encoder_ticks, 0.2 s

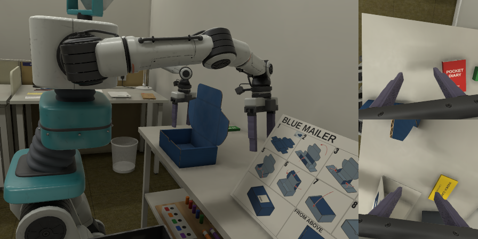R joints 100 7 -123 44 -72 82 -72, 627 -187 134, 3 -22 -97, 97 25 -3, 89. L joints 96 41 -118 66 105 -70 -54, 566 345 56, 0 0 -100, 97 26 0, 83. Torso joints 354. Base. Camera -11 -870 447, 41 87 -27, 91 -40 8
3190,2127,651,2547,1233,2983,1226,89,3138,2513,702,2800,3239,1256,1439,83,354,0,0,2048

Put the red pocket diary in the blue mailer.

3131,2102,633,2501,1223,2952,1307,89,3139,2514,701,2802,3238,1256,1441,83,354,0,0,2048
